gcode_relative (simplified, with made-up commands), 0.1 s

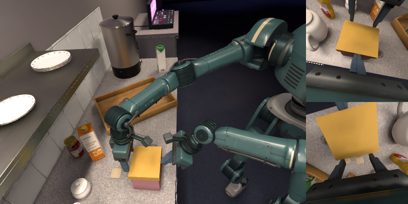R 637 -318 117, 3 -2 -100, 70 71 0, 71. L 543 -226 111, 45 -44 -78, -70 -71 -1, 0. Camera 753 62 697, -42 -63 -65, -78 62 -10

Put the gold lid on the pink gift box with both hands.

T1 G91 G1 X2.7 Y-1.7 Z0.3
T2 G91 G1 X-2.1 Y1.8 Z-0.4 A0.0 B0.0 C0.0 S0.2
